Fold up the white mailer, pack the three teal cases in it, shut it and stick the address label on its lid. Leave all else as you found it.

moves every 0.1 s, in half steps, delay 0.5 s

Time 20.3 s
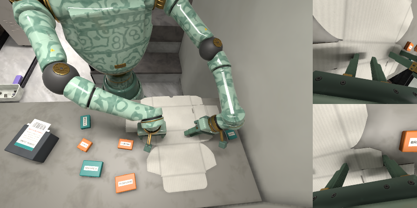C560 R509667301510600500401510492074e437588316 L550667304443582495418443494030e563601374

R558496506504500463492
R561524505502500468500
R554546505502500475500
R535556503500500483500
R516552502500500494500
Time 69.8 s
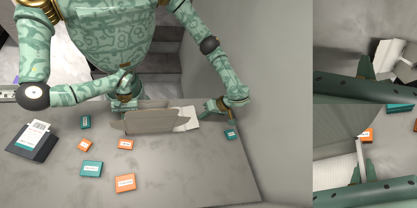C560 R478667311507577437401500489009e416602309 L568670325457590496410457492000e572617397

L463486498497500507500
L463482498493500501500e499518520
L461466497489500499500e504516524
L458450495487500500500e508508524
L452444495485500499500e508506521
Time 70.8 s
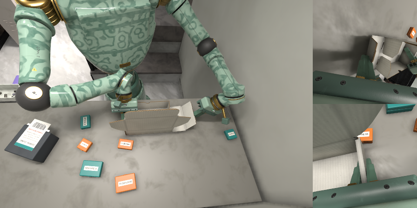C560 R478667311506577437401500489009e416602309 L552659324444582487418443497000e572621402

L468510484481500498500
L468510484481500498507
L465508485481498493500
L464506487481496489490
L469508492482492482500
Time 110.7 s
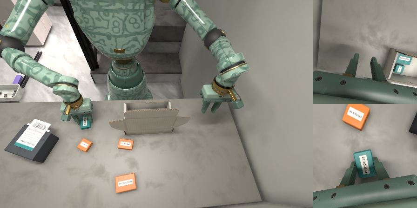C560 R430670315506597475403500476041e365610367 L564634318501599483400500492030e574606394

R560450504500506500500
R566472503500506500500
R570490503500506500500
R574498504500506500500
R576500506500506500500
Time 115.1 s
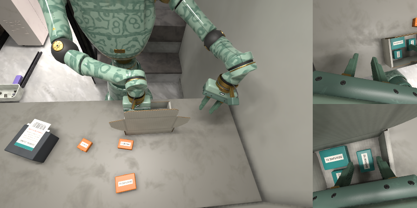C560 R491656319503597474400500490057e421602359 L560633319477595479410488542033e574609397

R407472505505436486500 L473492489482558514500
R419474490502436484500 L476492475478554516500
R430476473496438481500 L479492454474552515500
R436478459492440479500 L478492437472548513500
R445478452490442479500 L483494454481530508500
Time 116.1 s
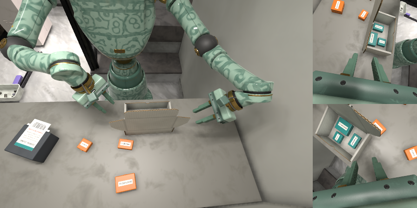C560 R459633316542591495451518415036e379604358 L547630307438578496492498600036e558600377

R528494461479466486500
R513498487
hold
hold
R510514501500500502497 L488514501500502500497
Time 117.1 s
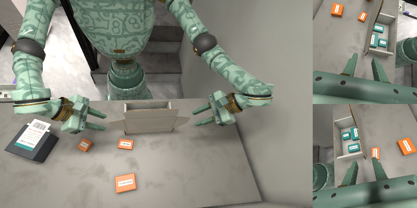C560 R463631300561579507509501400036e392604356 L547631307439579496492499600033e557600377

hold
L498500502500500500500
hold
R500500500500504500500 L498500502500496500500
R501502508498522500500 L497502510498478500500
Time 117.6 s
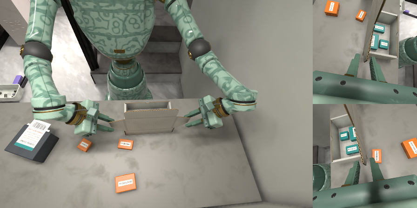C560 R469638301561579507510501400002e396607357 L541639308439579497494499600002e554607378

R502502520496540500500 L494502517496460502500
R503502528496548498500 L491502525494450501500
R505504529496550498500 L491502525496448504500
R507504525496552498500 L490502523496448504500e501564566
R509504525496552496500e487534525 L490502523494450503500e492560561
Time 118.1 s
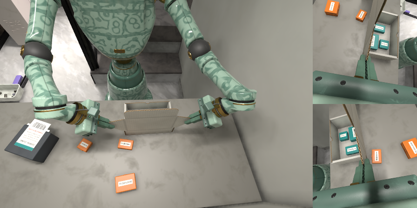C560 R469638301561579502503500400002e394609358 L541639308439579493487500599002e555611381

R511506525494550495500 L488504521493450505500e486556561
R513506526492550495500 L486504521491450507500e478554560
R516508524491548493500 L484504520489450507500e468554557
R516508522491548493500 L482506518489450507500e458552552
R518510520491548491500 L482506516489452509500e447548549
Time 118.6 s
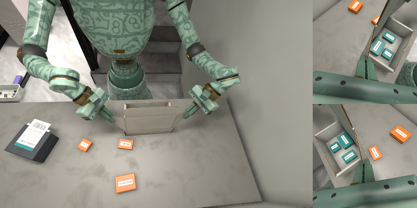C560 R469639307556577469457495410002e383619365 L539639314450577461444505582002e558630399

R518510518489548489500 L480506516487452511500e437544546
R522510518487548487500 L478506514485454512500e427542545
R524510517485546486500 L475506511482456514500
R525510515484544484500 L475508509480456516500
R523512514482544484500 L475510509478458518500
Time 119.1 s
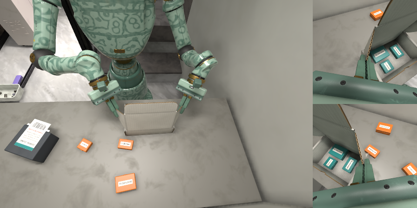C560 R473640313539570440421492440002e389629372 L535641319472570434412509547002e549644414

R514514516478538484500 L481512512474464515500
R507518515471528485500e513516526 L487516513471474513500
R501528514463514490500e481512512 L494524516461488508500
R497534514456504494500 L500530516456498501500
R495524510468500497500 L501520512470502501500
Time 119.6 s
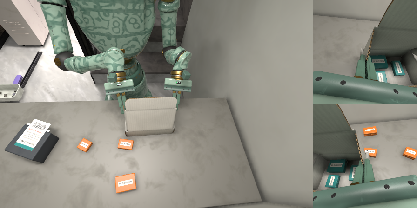C560 R478642317514556418402497481002e406639382 L529643322500556417400504503002e527654427

L499506506488502503512
L500500502
hold
R500502500500500500500
L500500504
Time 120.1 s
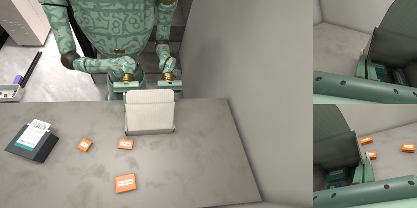C560 R479648321507528404400502493002e404642387 L528649326509527404400500491002e521655447

L497496534
L500490560500500500497
L527490551500500500497
L556496520502502498505
L555500492513514493500
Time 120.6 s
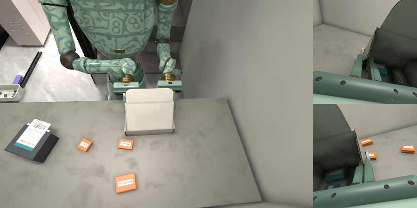C560 R479648321507527404400502493002e404642387 L528649326508526404400498491014e521655448

L537498476525526491510
L526492466533532487500
L522486460536534486504
L520478458536536486500
L520472462536536486505
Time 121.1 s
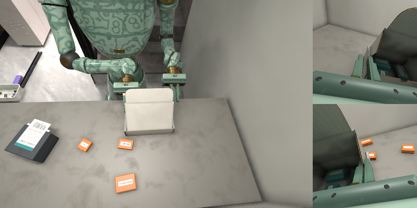C560 R479648321507527404400502493002e404642387 L536647334505530405400500495016e534652456

L515470473538536486500
L508466485538536486506
L501456494535538488500
L494446499533540491506
L490436501533540493500
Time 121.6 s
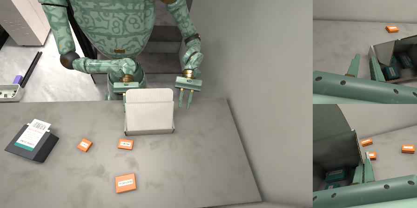C560 R479648321507527404400502493002e404642387 L543643324483559421404510527030e569636433

L488430503535540494506
L485434505535540494500
L481444504533540493505
L478460502523540488500
L472478497514542483504
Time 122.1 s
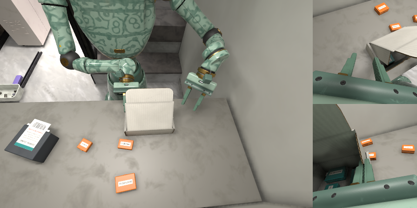C560 R479648321507526404400502493002e404642387 L543631322468582452421505561042e581614411

L458490494506542479500
L443494490502540476505
L427496486500540476500e446486442
L413496485500542478504
L403498482500542478500
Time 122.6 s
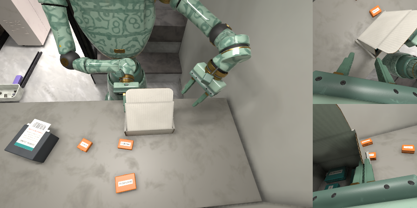C560 R479648321507526404400502493002e404642387 L539618322466593487448493585057e576598392

L403496482498538480500e429468446
L437498489499522488500e455476469
L478498498498508496500
hold
hold
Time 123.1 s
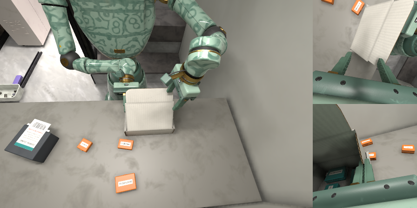C560 R479648321507526404400502493002e404642387 L519617318484599498484499599066e561592376

hold
hold
L501516510500496500500
L502532520500494500500
L501536526
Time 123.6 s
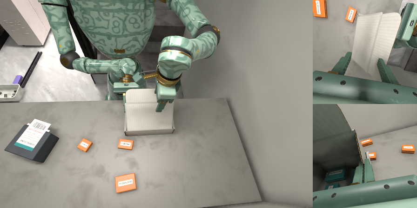C560 R479648321507526404400501493002e404642387 L511617317490599499494500600066e555589372

L497534528500498500500
L498540524498498500500
L498546518496500500497
R500498500 L499548508492500499500
L500548500490500499500
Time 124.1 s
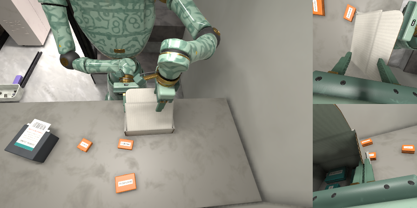C560 R479648321507526404400502493002e404642387 L511622321490599499492501600066e557593375

L501544494492500499500
L503538488492500499495e491542511
L502532484492500499500
L502524480494500499486
L502514482
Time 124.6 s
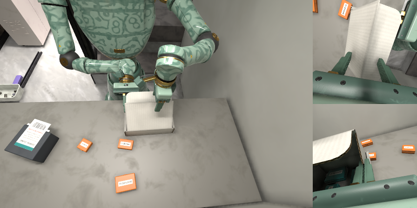C560 R479648321507525404400502493002e404642387 L510632324490599494491505599062e560601379

L501510490
hold
L500502498498500500500
L500500504
R502500502500498496512 L499500508
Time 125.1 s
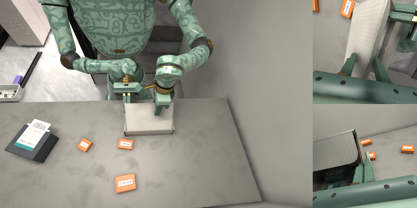C560 R478648320506527404400501494002e404642387 L511639320490599490491509599044e557608380

R500500502500498498500 L499504508496500500500
R497498508 L498506504
R496494536 L500506502498500500500
R490490559
R465492545e464514522 L500506502498500500500
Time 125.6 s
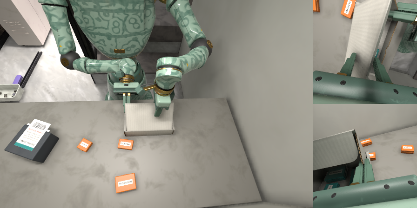C560 R479648320506527404400502494014e404642387 L511640320491599489491510599044e557609381

R439496510502500500507e439502502 L500508504496500500500
R430498477509496509500 L499514508490500499500
R438494457518490520507 L499520512484500498500
R448484442523488527500 L498524516482500498500
R453480433525486531506e467460448 L498528516480500498500
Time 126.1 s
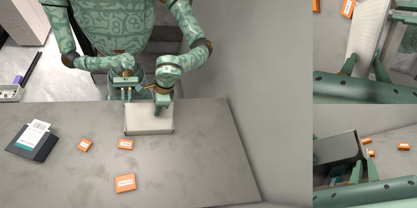C560 R475647329507527404400502493014e400645392 L511640321491599486491513599044e558610382

R450484439525486533500e467456448 L499528514480500500500
R443490452522486536500e464460460 L499526512482500500500
R435498467516486540500e458464474 L499526510486500499500
R428502477510486543503e454466481 L499524508
R425502482507486545500e449468487 L499520508506500501500
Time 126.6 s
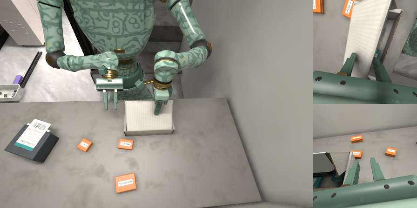C560 R459644318509544411402486483034e386639383 L511644324493595471492528596044e561617389

R425502486505486545500e449468491 L499518508520500502505
R422502492505486545500e448468495 L499516514530500503500
R420500498505486545504 L498516520536500504517
R417500506507486545500 L498516524534500503500
R414500513507484545500 L498514522528500503508
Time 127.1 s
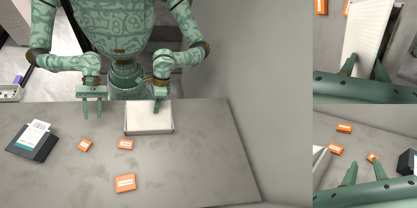C560 R442643309501558418417455467037e374629376 L510650327493592462492537592045e563622395

R409500523507484545500 L498514516520500502500
R407500529505486545503e431462525 L499516510
R404500538505486545500 L499520506504500500500e491514505
R407498541506486543500 L500520504e491516507
R441498528503492526500 L500514504
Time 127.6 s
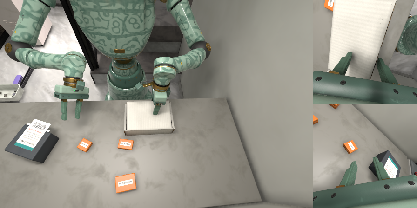C560 R420644309488560421448428453041e359621378 L510653331491599487491512599072e561618390

R479500510 L500510502
hold
hold
hold
hold
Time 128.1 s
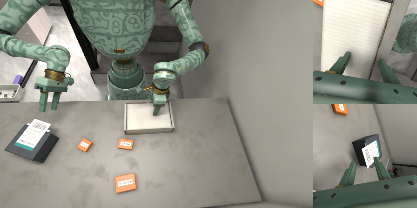C560 R397643318477557421483418445044e342611386 L510656332491599490491509599072e560620391

hold
R502500498
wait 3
L500488502504500500491
L502466502504500500482
L504450500504500498500
L508450499504500496491
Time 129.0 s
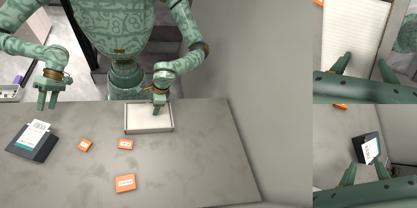C560 R397644318476557422483418445044e342611386 L510656332491599490491509599072e560620391

L519454492503500494500
L532456483503500492490
R500500500 L547458477505500492500
L557460472505500492491
L568462465503500492500e507470491
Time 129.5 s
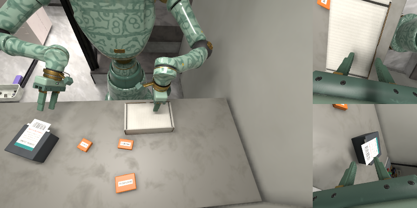C560 R397644318476557422483418445044e342611386 L511648332492599493491507599045e562613387

L570466463503500494500
L545480476
L517492492
L502498500498500498500
hold
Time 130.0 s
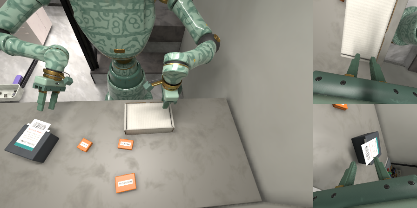C560 R397644318476557422483418445044e342611386 L524637325499600496491504600026e565603383

R498502496500500500497
R487516469
R476532441
R476536439
R484530456500500500495
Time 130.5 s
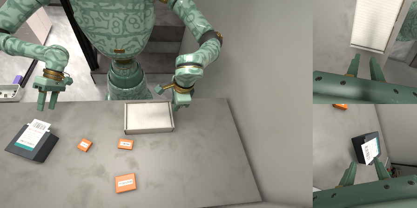C560 R397644318476557422483418445044e342611386 L530634322500600496491504600026e565601383

R493518475 L500500502
R497508490
hold
hold
R500498502500500500464
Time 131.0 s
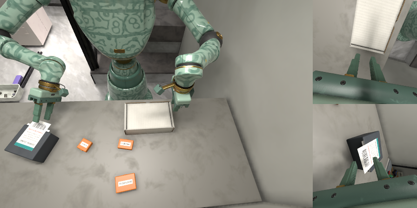C560 R393651306476557422483418445036e343611384 L530634322500600496491504600026e565601383

hold
hold
hold
hold
hold
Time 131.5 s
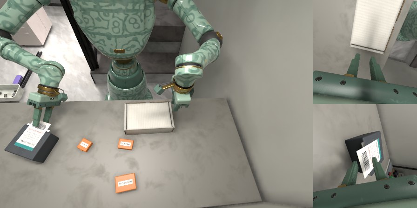C560 R392652305476557422483418445007e344611384 L530634322500600496491504600026e565601383

R501506508
R503488510
R505460515
R504430521
R502418518e489468493
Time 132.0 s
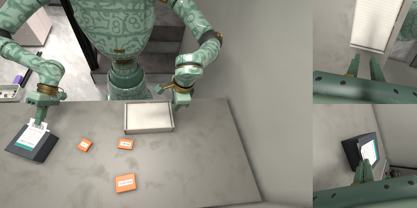C560 R392649304475554420484416449000e344611384 L530634322500600496491504600026e565601383

R509422515502496500500
R533446511502482500500
R561472508500464500500
R592488505500452500500
R612494504500448500500
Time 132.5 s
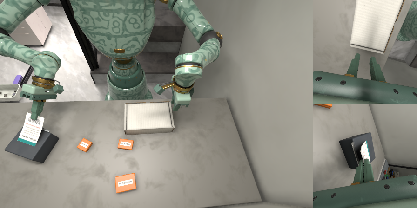C560 R393637307476557421483418446000e342606383 L530634322500600496491504600026e565601383

R616498504500446498500
R608500505500444498500
R602500508498444500500e512490481
R598500508498444500500e514488479
R598500508500444498500
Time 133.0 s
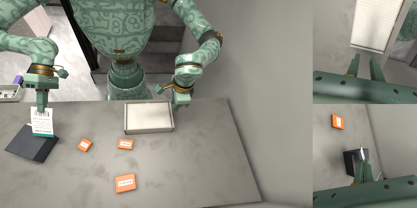C560 R411629309502558418502418442000e343604380 L529634322500600496491504600026e565601383

R595500510502444498500
R591502511500444500500
R591502511500444500500
R591502511500444498500
R587502511500444498500
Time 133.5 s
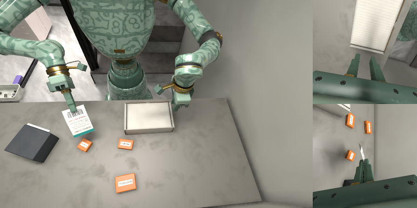C560 R439629310541558429529418450000e348603374 L530634322500600496491504600026e565601383

R585502513500444500500
R583502513500446500500
R583504513500446500500
R581504514500446500500
R581504516500448498500
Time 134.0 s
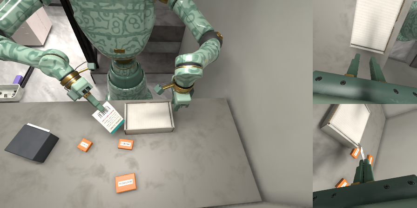C560 R463630313571558459550418471000e358598365 L530634322500600496491504600026e565601383

R581504518498454498500
R579512516498472498500
R571520511
R544514506
hold
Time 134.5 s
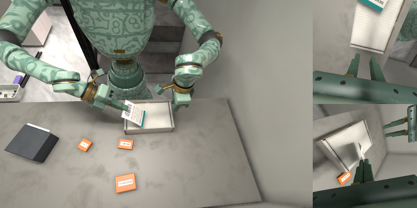C560 R486631317581558498558419498000e379599357 L530634322500600496491504600026e565601383

hold
hold
hold
hold
hold
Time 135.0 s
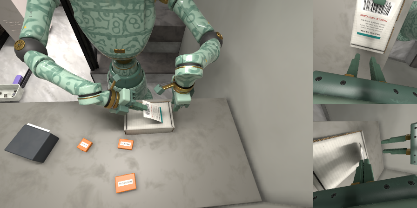C560 R500634319582557508557418506000e395602355 L530634322500600496491504600026e565601383

hold
R500498502
hold
hold
hold
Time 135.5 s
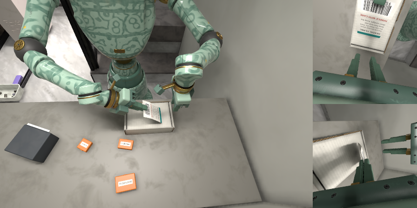C560 R500634319582557508557418506000e395602355 L530634322500600496491504600026e565601383

R497516510
R492534515500502498500e485518507 L496502502
R481542510501502494500e479526510 L478516504
R470540501501500492500e476534516 L457534506
R470540497501500492500 L449546505
R478538498501500490500 L449550503
R486534499501500488500 L454556499
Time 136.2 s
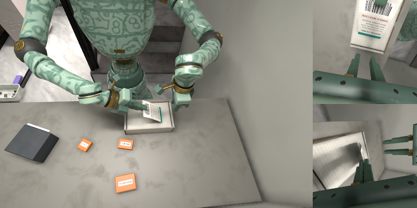C560 R499638321582557508557418505000e393604356 L529634322500600496491504600026e565601383

R492528499501500490500 L458560498
R496516502501500494500 L472554497
L490544499e481534508
R500500502 L500526502
L500508502
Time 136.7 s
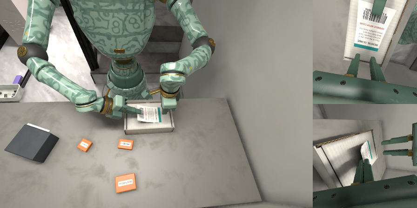C560 R493648320587549508549413504000e389614361 L517647323501600496491504600026e558609381

L500496502
L494484501
L468480499
L444490496
L456510497
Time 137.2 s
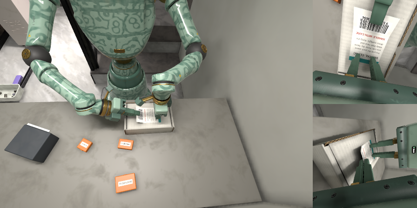C560 R492651320588547508547412505000e389616362 L514655322500600496491504600026e554615382

L482524500
L498520502
hold
hold
R502494500502500498512
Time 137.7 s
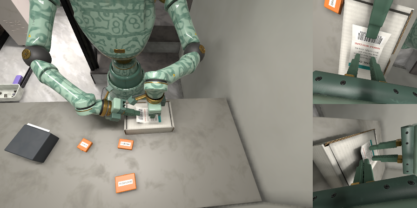C560 R492651320588547508547412504000e389616362 L505654322501600496491504600026e549614379

R502490500
R498490500
R486488499
R474484497502500500504
R462480496
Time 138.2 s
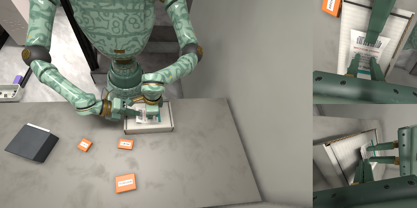C560 R492651320588548508547412505008e389616362 L505655322500600496492504600025e549615379

R452476495500500500513
R444472494499500506500e450474497
R438470494499498512516e448460495 L502506500
R430470493499498514500e448456497 L500494500
R424468492500500516515 L494482501
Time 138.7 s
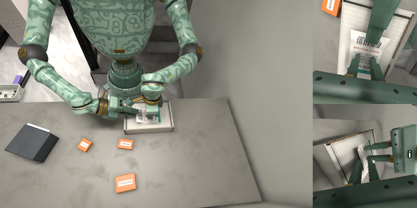C560 R488647320588547508547412504016e384615362 L505655322501600496492504600026e548615379

R416462493500500516500 L462480498
R416460493499500514500 L434490495e452498477
R446476496499498510500 L446512496
R482492500 L478526500
L500520500
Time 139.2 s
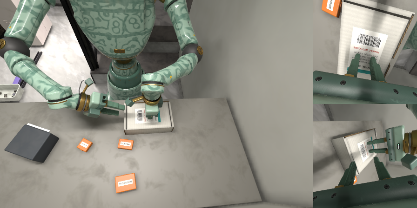C560 R470639318583556507556417505060e370605362 L505654322501600496491504600026e548614378

R502500500500500500500 L504508502
hold
R500500498
hold
hold
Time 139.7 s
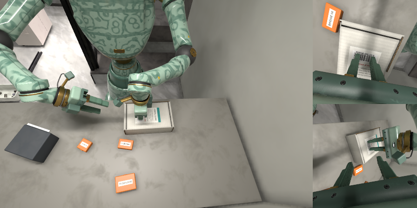C560 R459634317578562508562421506060e363600363 L495655321500600496491504600026e541615376

L504490500
L504470502500500500503
L502454502
L500452502500496502506
L506456503499492506500
